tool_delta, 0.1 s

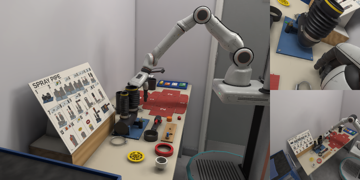R 33 516 1302, 0 100 0, -70 0 -72, 73, tips 21 5 179, 25 130 180, 7 68 141, -14 57 94, -30 55 84. Base. Camera 586, 0 32 95, 100 -1 0

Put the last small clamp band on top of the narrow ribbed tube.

R500500500500500500561t500479496i508516497m502572537r500500500l500501499 B500500500
